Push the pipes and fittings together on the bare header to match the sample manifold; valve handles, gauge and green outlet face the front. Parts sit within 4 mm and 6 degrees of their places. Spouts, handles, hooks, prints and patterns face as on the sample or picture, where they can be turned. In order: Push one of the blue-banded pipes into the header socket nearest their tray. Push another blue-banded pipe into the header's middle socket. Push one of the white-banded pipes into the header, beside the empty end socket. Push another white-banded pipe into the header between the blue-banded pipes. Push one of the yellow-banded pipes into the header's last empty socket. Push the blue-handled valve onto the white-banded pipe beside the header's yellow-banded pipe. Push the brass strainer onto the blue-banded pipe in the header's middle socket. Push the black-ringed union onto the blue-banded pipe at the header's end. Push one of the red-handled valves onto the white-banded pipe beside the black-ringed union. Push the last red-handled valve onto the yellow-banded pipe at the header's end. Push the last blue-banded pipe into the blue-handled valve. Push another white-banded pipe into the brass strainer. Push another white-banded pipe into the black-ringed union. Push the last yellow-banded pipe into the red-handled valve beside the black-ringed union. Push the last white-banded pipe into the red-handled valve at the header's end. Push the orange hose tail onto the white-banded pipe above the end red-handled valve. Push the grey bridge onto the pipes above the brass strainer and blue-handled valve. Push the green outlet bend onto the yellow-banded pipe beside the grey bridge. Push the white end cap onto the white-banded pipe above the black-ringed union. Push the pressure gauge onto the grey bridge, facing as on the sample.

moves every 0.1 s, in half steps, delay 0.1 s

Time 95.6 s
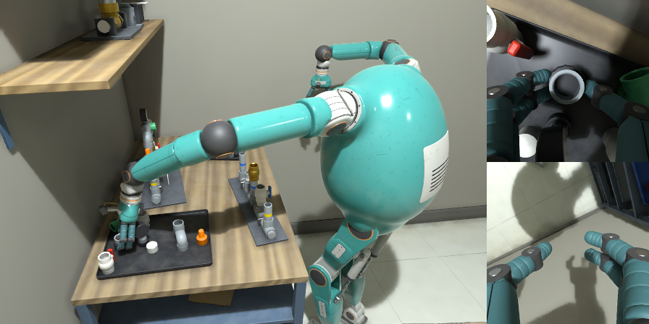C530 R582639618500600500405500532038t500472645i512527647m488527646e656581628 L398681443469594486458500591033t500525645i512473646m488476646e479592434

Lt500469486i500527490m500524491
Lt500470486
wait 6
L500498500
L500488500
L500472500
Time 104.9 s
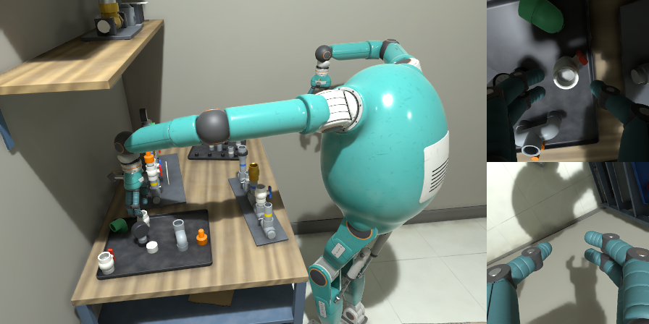C530 R582639619500600500405500532038t500472645i512527647m488527646e656580627 L408670468500600500509500600047t500532645i512468646m488468646e475590446

L500526498t500502500i500500501m500500501
L500522498i500499500m500499500
L500516500t500505501
L500508502
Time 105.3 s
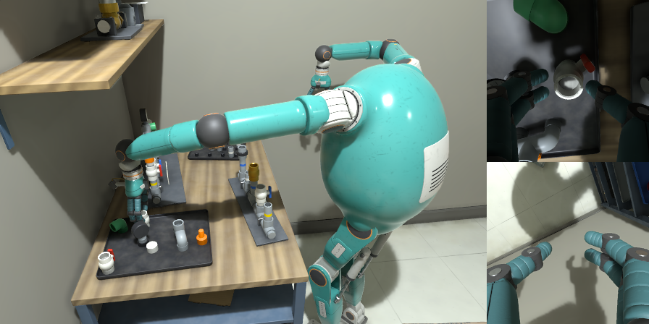C530 R582639618500600500405500532038t500472645i512527647m488527646e656580627 L408675468500600500506500600046t500532645i512469647m488469647e475593447

hold
hold
Lt500496500i500504500m500504500
Lt500488500i500511500m500512500
Lt500488500i500511500
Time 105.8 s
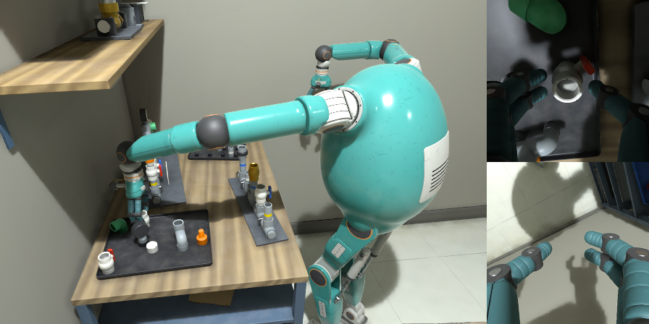C530 R582639619500600500405500532038t500472645i512527647m488527646e656580627 L408676468500600500506500600044t500531645i512470646m488470646e475593447

Lt500488500i500511500m500512500
Lt500496499i500503500m500503500
Lt500485494i500511496m500511496
Lt500474487i500520492m500519492
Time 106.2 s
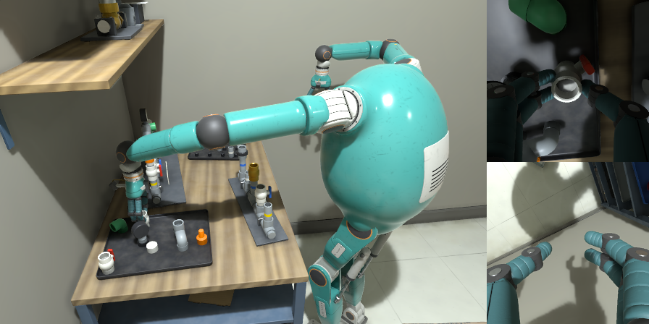C530 R582639619500600500405500532038t500472645i512527647m488527646e656580627 L408676468500600500506500600026t500522646i512478647m488479647e475593447

Lt500470484i500524490m500523490
hold
Lt500471485i500525489m500525489
Lm500526489
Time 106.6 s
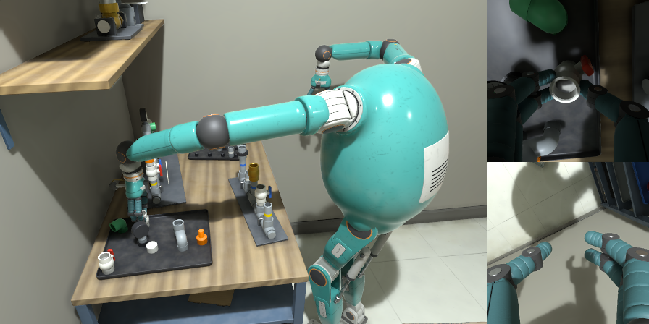C530 R582639618500600500405500532038t500472645i512527647m488527646e656580627 L408676468500600500506500600022t500519644i512479646m488480647e475593447

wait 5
L500500500
L500488500
L500472500
L504444502500502500500
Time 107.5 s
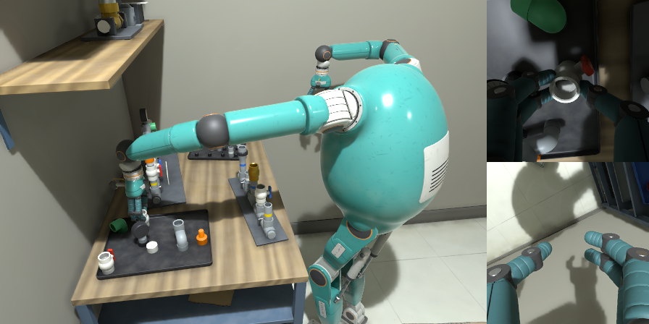C530 R582639619500600500405500532038t500472645i512527647m488527646e656580627 L408671468500600500507500600022t500519644i512479646m488480647e475591446

L514422508500508500500
L537406517500524500500
L561404528500540498500
L583416541500554498500
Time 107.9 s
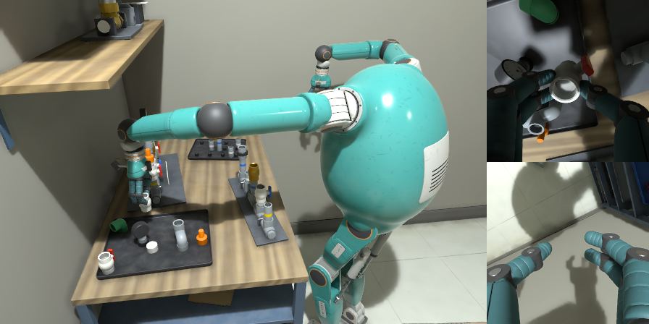C530 R582639618500600500405500532038t500472645i512527647m488527646e656580627 L418651473499600500529500596022t500519644i512479646m488480647e479578437

L598436549500564500500
L604464550502566500500
L604484550502568498500
L604496552500568498500
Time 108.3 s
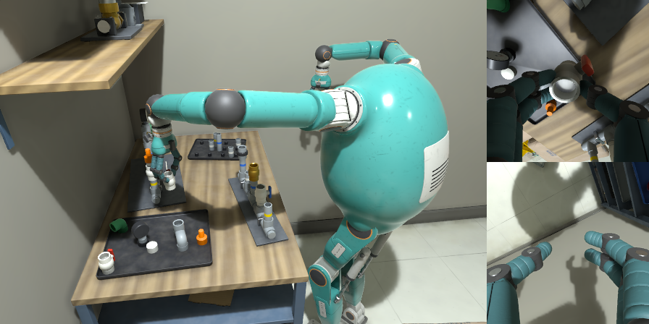C530 R582639618500600500405500532038t500472645i512527647m488527646e656580627 L438644483499600500567501574022t500519644i512479646m488480647e485569428

L602500552500568498500
L604502552500568498500t500472486i500526489m500526488
L604502552500568498500
L604500552502568498500e494498512
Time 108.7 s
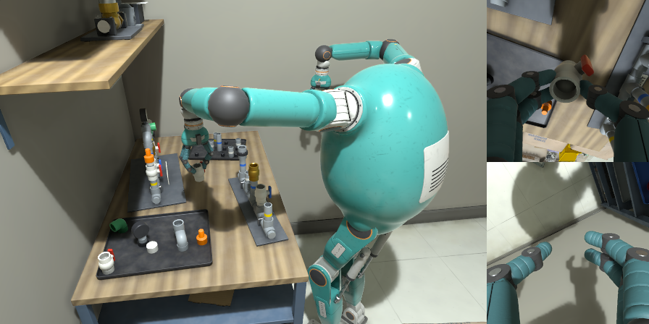C530 R582639618500600500405500532038t500472645i512527647m488527646e656580627 L463644496499600500597501524022t500519644i512479646m488480646e486568427

L604500552502568498500e489500520
L604500552500568498500e481510529
L602500550500566498500e475514539
L596504547500562498500e474514547
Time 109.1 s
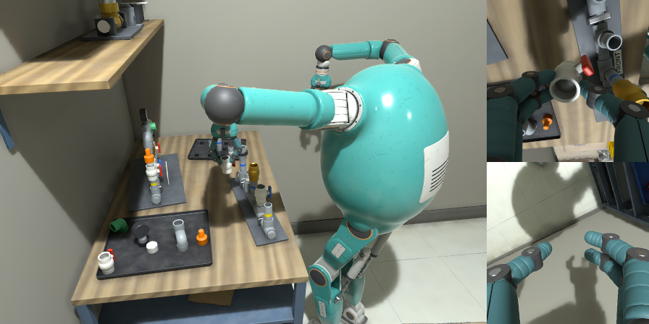C530 R582639618500600500405500532038t500472645i512527647m488527646e656580628 L486644507500600500596500474022t500519644i512479646m488480646e482569433

L586506543500556498500e472522553
L561510532500540500500e477520543
L539522517500524498500e485518533
L516510509502512500500
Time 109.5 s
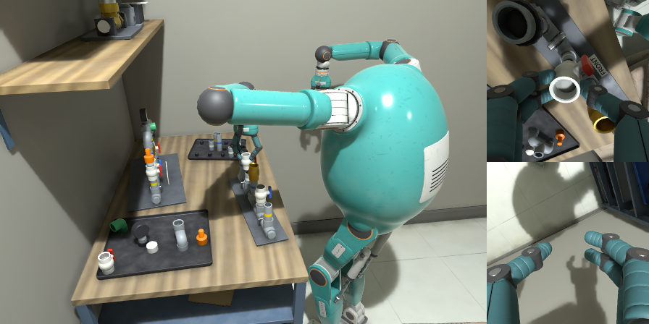C530 R582639619500600500405500532038t500472645i512527647m488527646e656581628 L498647513500600500586500449022t500519644i512479646m488480646e477574443

hold
hold
hold
L498510496502496508500
L498520492502494514500
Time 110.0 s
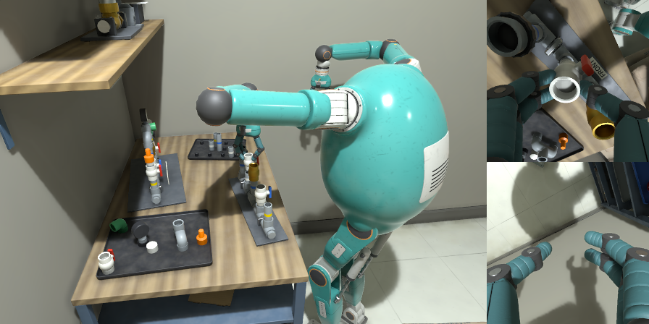C530 R582639619500600500405500532038t500472645i512527647m488527646e656581628 L497648513497600501586503449022t500519644i512479646m488480646e477574443

L498520492502496510500
L500516496t500473487
L500514500
L500516502
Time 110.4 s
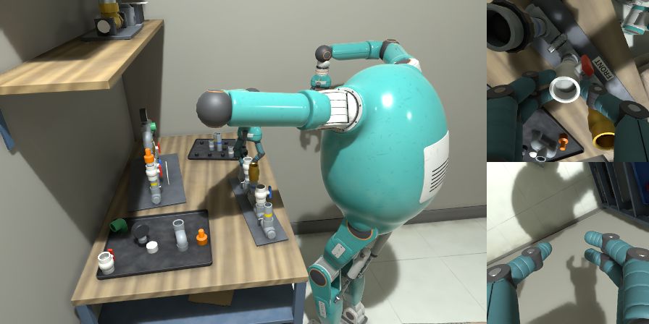C530 R582639618500600500405500532038t500472645i512527647m488527646e656581628 L497652512493600502587507451022t500519644i512479646m488480646e477576443

L500520500
L500522500
L502524500
L502524498
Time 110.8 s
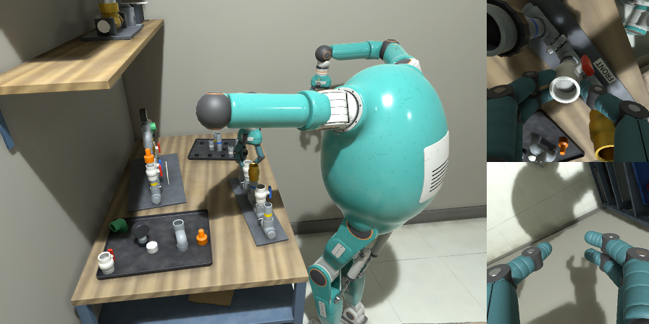C530 R582639618500600500405500532038t500472645i512527647m488527646e656580628 L497655513492600503587508451023t500519644i512479646m488480646e476577444

L502530496
L502534494t500471485i500525490m500525490
L502530494
hold
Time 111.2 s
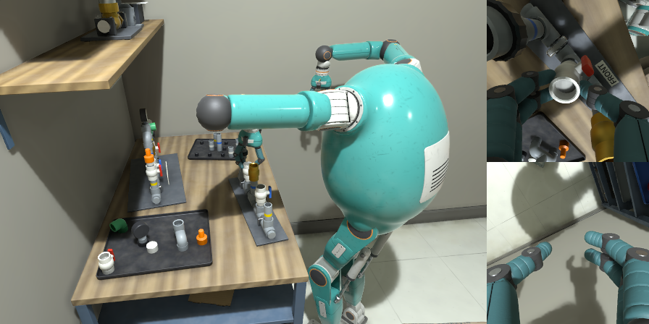C530 R582639618500600500405500532038t500472645i512527647m488527646e656581628 L497657513492600503587509451022t500518643i512478646m488479646e476578444

hold
L502516496t500485494i500514496m500514496
L500510498t500501500i500501500m500501500
L500506498t500502500i500499500m500499500
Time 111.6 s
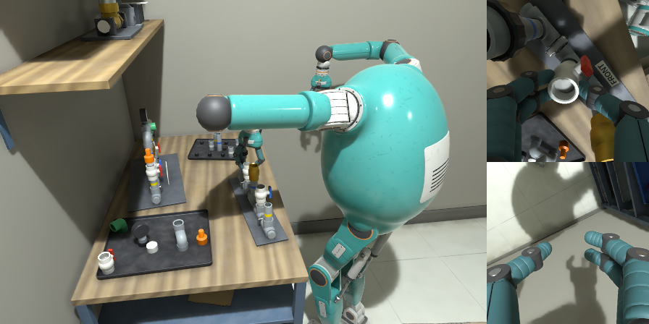C530 R582639618500600500405500532038t500472645i512527647m488527646e656581628 L497657513492600503587509451023t500518643i512477646m488478646e476578444

L500502498t500503500i500498500m500498500
Lt500503500i500497500m500497500
L500500500t500509501i500492500m500492500
L500488500t500511502i500491500m500492500
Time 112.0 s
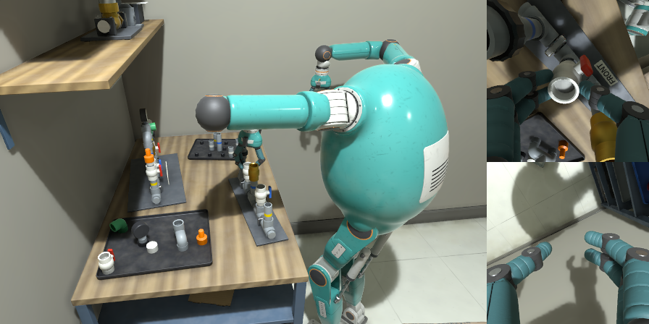C530 R582639619500600500405500532038t500472645i512527647m488527646e656581628 L497657512493600502587507451033t500523643i512473647m488474646e476579444

L498472498i500494500
L490450492500494500500t500505501i500498500
L479434483502484498500
L459436463504468498500
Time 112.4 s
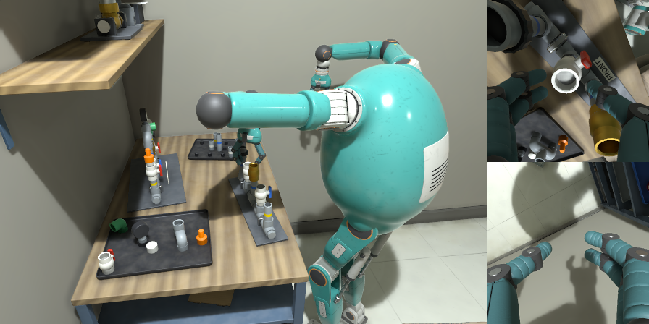C530 R582639619500600500405500532038t500472645i512527647m488527646e656580628 L496649511493600503588507454047t500532645i512467647m488468646e479573439

L438450446506454496500t500501500
L426472435508444496500
L419490427508438496500
L415498425508436498500
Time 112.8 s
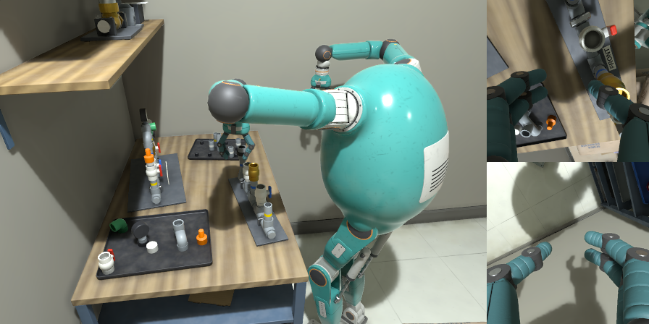C530 R582639618500600500405500532038t500472645i512527647m488527646e656581628 L482640499494600505599506489048t500533645i512467647m488468646e491563422

L415500425508436500500
L417502427508436502500
L417502425508436502500e535488471
L417502425508438504500
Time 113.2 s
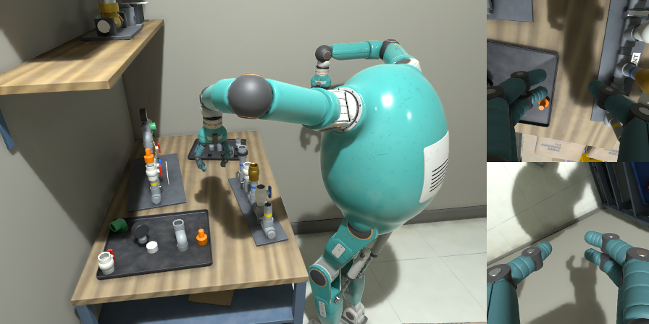C530 R582639619500600500405500532038t500472645i512527647m488527646e656580628 L461639480491599509590504543048t500533645i512467647m488468646e501558414

L417500427508438506500
L417502425506436506500
L417502427506438506500
L417500427506438506500
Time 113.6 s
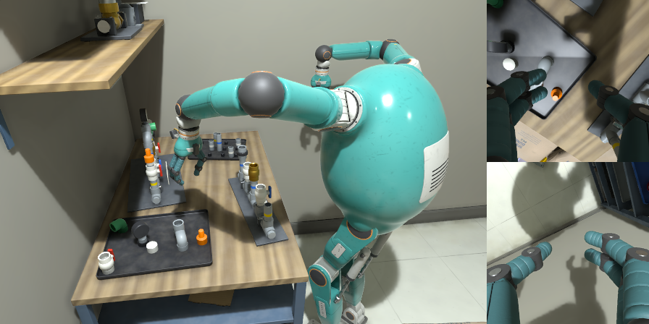C530 R582639619500600500405500532038t500472645i512527647m488527646e656580628 L445640466484598509564504577048t500533645i512467647m488468646e504557412

L419502427504436508500
L419506427504436510500
L419512429502438510500
L417530429500438510500
